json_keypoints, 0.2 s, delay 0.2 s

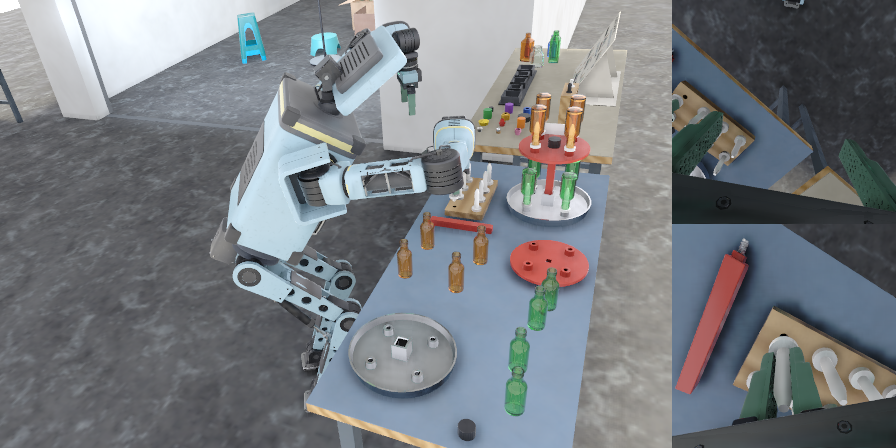R 500 -86 85, 1 0 -100, -19 98 0, 13. L 408 142 292, 0 0 -100, 0 100 0, 110. Base. Camera 69 -1599 995, 3 84 -54, 99 -10 -11
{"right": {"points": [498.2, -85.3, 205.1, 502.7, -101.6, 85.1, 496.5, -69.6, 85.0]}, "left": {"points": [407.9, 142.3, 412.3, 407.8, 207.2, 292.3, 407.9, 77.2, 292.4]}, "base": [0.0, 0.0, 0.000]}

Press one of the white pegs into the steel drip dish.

{"right": {"points": [496.3, -90.5, 219.0, 499.7, -100.8, 99.1, 495.8, -80.9, 99.0]}, "left": {"points": [408.2, 142.2, 412.2, 408.1, 207.1, 292.2, 408.2, 77.1, 292.2]}}
